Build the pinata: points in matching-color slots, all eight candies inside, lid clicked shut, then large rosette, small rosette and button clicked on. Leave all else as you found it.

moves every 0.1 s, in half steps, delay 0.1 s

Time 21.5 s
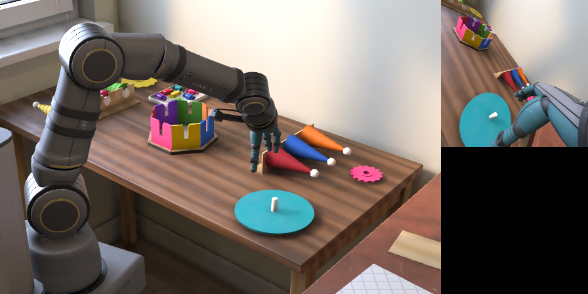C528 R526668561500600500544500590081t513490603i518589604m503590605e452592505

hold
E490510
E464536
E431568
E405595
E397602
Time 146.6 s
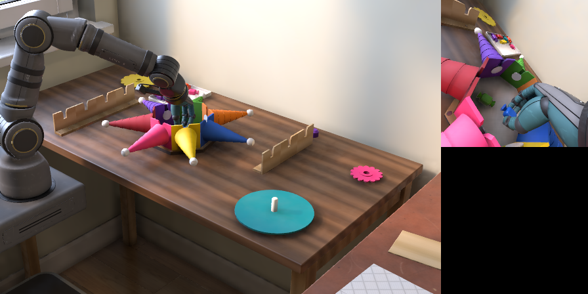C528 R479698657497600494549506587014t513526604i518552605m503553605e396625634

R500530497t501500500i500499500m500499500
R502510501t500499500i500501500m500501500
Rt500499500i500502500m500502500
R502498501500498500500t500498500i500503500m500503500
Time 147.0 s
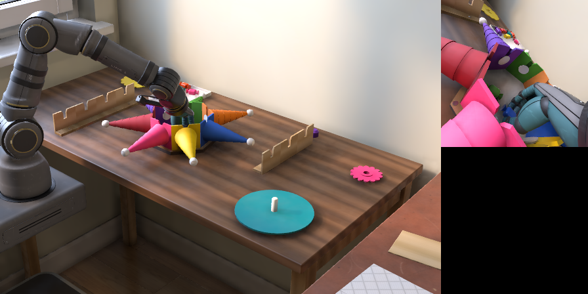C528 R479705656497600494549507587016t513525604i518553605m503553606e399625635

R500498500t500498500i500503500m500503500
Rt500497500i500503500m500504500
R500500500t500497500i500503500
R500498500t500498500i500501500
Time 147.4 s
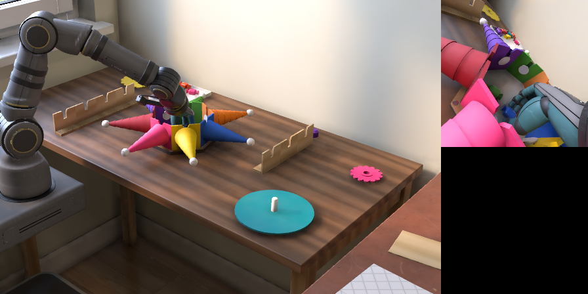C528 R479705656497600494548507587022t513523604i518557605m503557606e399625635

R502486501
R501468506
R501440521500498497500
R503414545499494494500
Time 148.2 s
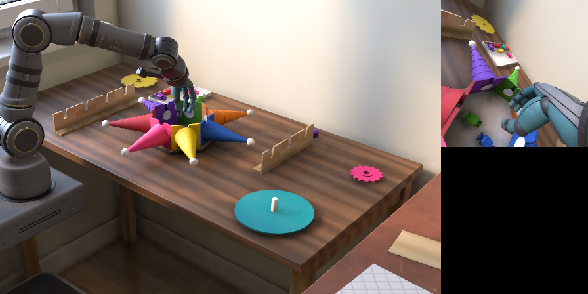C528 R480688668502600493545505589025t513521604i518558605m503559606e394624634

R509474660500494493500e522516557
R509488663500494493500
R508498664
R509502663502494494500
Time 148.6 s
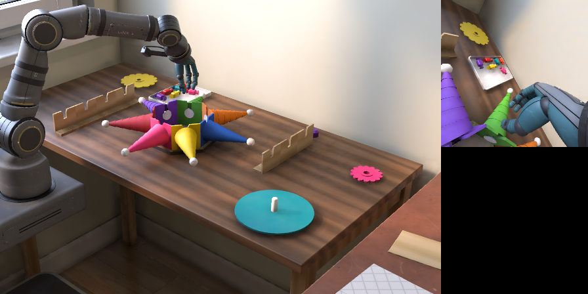C528 R482683694506600493542504591025t513521604i518558605m503559606e398626642

R509510663502494494500
R510518658502494491500
R507534649500492490500
R507548633501490488500
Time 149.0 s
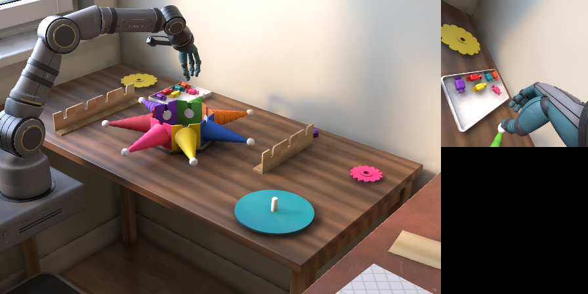C528 R483684720509599493539503592025t513521604i518558605m503559606e404633655

R507552600501490488500
R505546569502492491500
R504530538
R503516520502498497500
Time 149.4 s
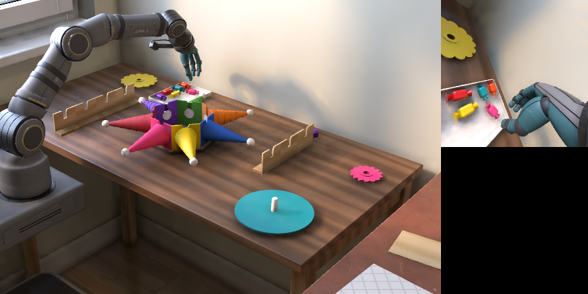C528 R484692737515599493534501594025t513521604i518558605m503559606e409643666

hold
hold
hold
hold
R501500498
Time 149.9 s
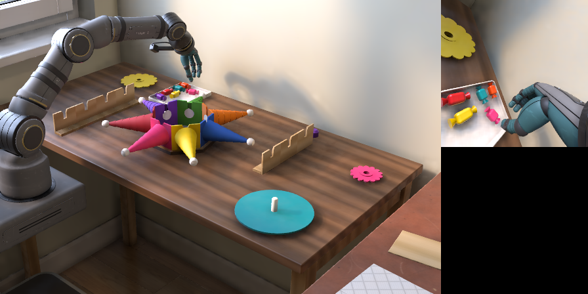C528 R484694739516599494534500594025t513521604i518558605m503559606e410644667

hold
R502500497
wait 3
R499512502
R496524502
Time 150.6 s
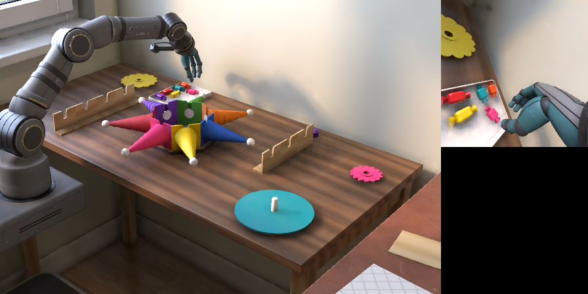C528 R485694738516599494534500594025t513521604i518558605m503559606e410644667

R492546504
R490556503498500499500
R493556502
R496544502t500503500i500497500m500496500
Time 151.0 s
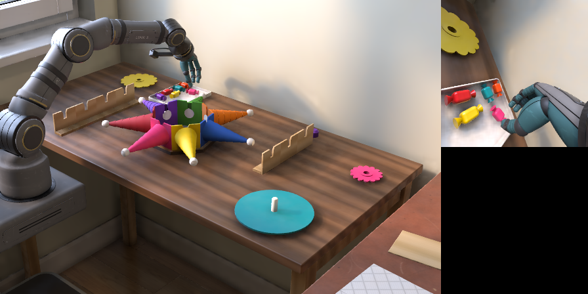C528 R484698739516599494534500594025t513521604i518558605m503559606e409644667

R500528500t500505500i500495500m500494500
R500516500t500505500i500495500m500494500
Rt500504500i500495500m500494500
Rt500499500i500494500m500494500
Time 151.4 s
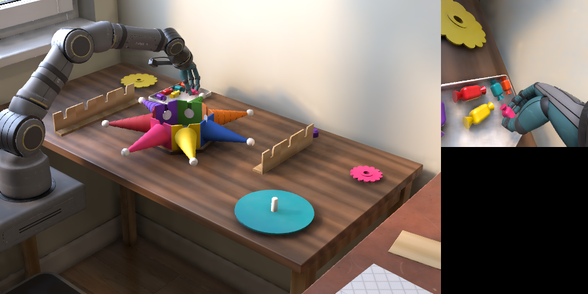C528 R483705739517598494534500594018t513524604i518554605m503555606e409645668

Rt500503499i500498499m500499499
Rt501508497i499497498m500499498
Rt501514496i499496498m500499498
Rt501512497i500495498m500497499
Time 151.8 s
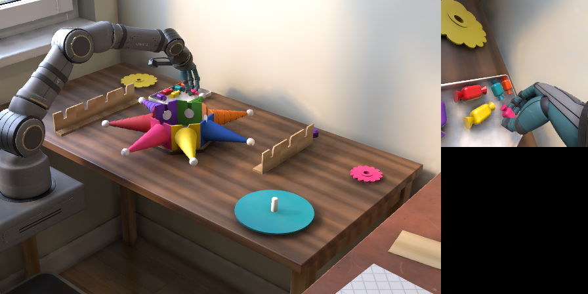C528 R483706739517598494534500594015t513524604i518552605m503552605e409645668

Rt501510498i500494498
Ri500493498
hold
hold
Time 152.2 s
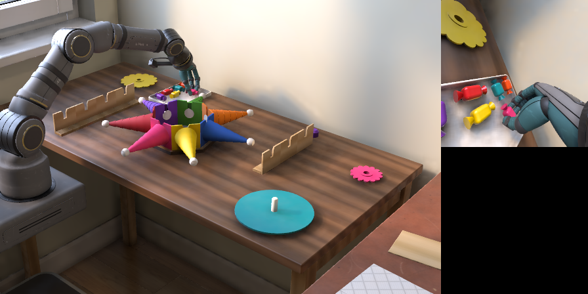C528 R483706739517598494534500594014t513526604i518552605m503552605e409645668

hold
R500498500
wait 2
R500482500
R501462496
R501428476500506503500
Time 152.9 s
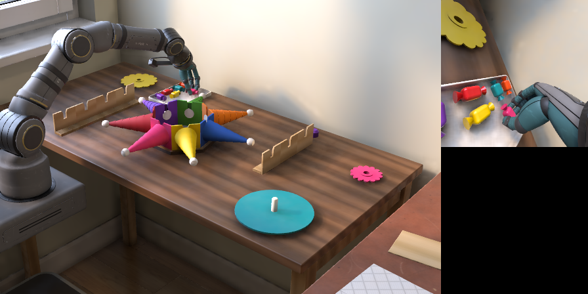C528 R483705739517598494534500594014t513526604i518552605m503552606e409645668

R502400451501512506500
R503386414500518507500
R503392384498520509500
R502418356498520509500e459438429
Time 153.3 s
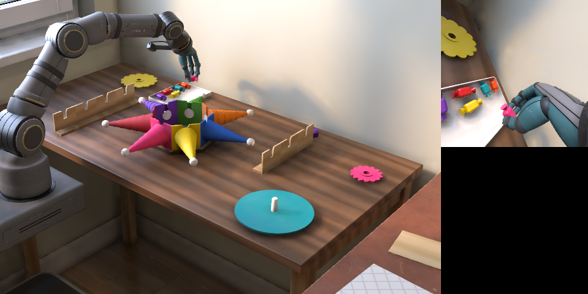C528 R483689731514599493540501592014t513526604i518552605m503552606e407640663

R502448338500518507500e457442422
R502474328500514507500
R502490323500512507500
R503504321500512507500
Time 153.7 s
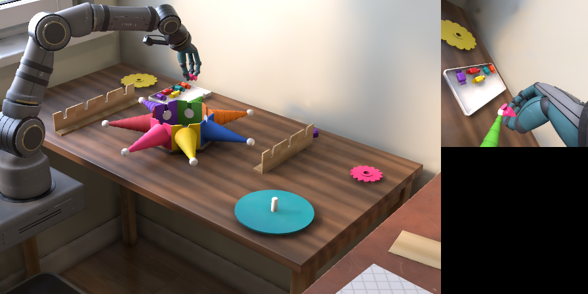C528 R483681705509599492548502588014t513526604i518552605m503552606e400630651

R502518323500514507500
R503544334498518509500
R503570351498522509500
R503600387498520509500t500510497
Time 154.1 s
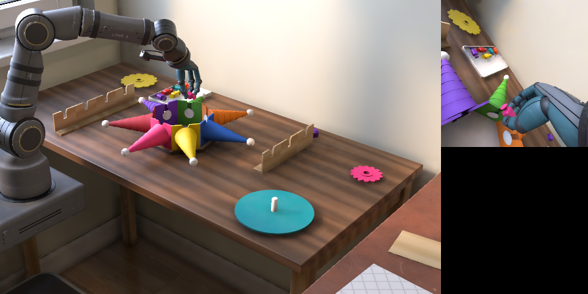C528 R483683680506600492554504584014t513526604i518552605m503552606e394625639

R502614421500518507500
R500604457
R500578480t500507498i500495499m500497499
R499544494499502502500t500502500i500498500m500499500
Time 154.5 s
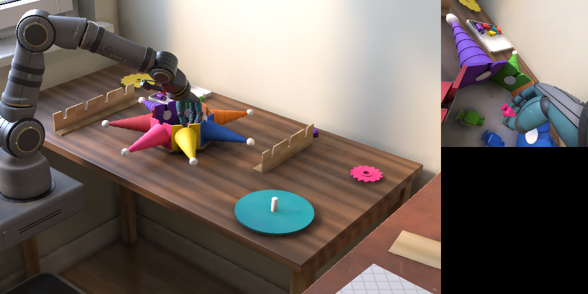C528 R483701664500600492562506578014t513526604i518552605m503552606e396625637

Rt500499500i500501500m500501500
Rt500499500i500501500m500501500
Rt500499500i500502500m500502500
Rt500498500i500503500m500503500
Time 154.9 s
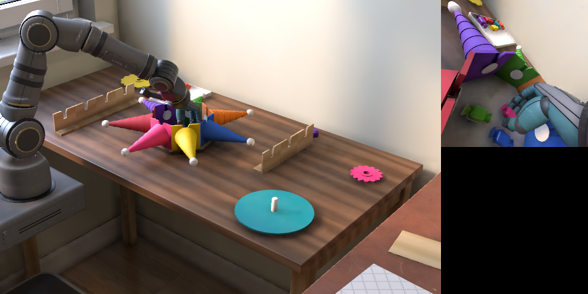C528 R483705664500600491563507578017t512524605i518553606m503553606e398626638

Rt500496500i500505500m500506500
Rm500504500
hold
hold
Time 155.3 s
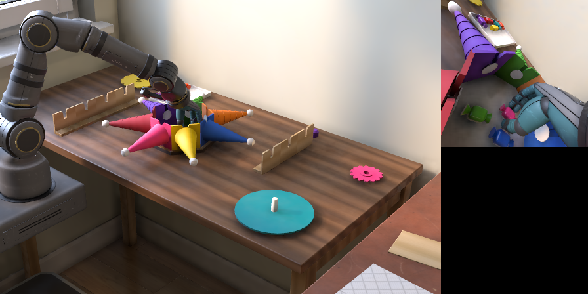C528 R483705664500600491563507578026t512520605i518558606m503559606e398626638

R501484498
R500462500500502500500m500500499
R500424503503508500500
R498396509504516501500
R489390534506520499500t500501500
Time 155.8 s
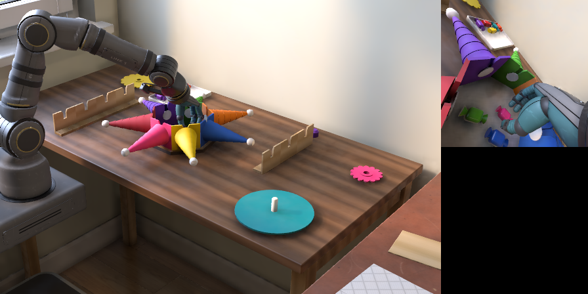C528 R483700664500600492564507577026t512520605i518559606m503558605e396625637

R477404563506522499500
R461438604504518501500
R451468634503516500500
R444488653503512500500
